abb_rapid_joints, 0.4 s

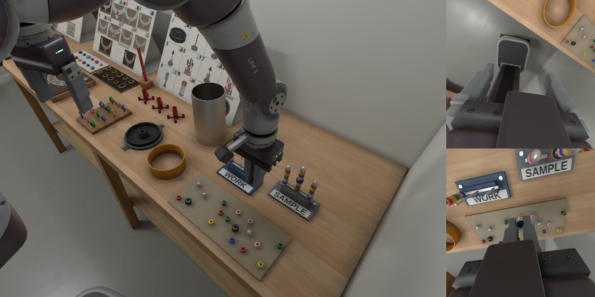R joints 33 49 24 76 -1 30 -12, 436 -436 116, 0 -1 -100, -34 -94 1, 13. L joints -40 24 7 110 0 39 40, 347 -53 293, 0 0 -100, 0 -100 0, 94. Torso joints 870. Base. Camera 50 -518 592, 66 27 -70, 37 -93 -1
T_ROB_R: MoveAbsJ [33.0,49.2,24.4,76.4,-1.0,29.9,-12.2], vmax, fine, tool0;
T_ROB_R: g_MoveTo 12.9;
T_ROB_L: MoveAbsJ [-40.2,24.3,6.6,110.3,-0.1,38.9,40.2], vmax, fine, tool0;
T_ROB_L: g_MoveTo 94.0;
Set_torso [869.5];
Set_base [0.0,0.0,0.0];

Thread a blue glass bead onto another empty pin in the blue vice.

T_ROB_R: MoveAbsJ [26.8,55.5,18.7,66.9,-0.3,38.9,-6.7], vmax, fine, tool0;
T_ROB_R: g_MoveTo 10.2;
T_ROB_L: MoveAbsJ [-40.3,24.2,6.6,110.3,-0.1,38.9,40.3], vmax, fine, tool0;
Set_base [-0.2,0.0,0.0];
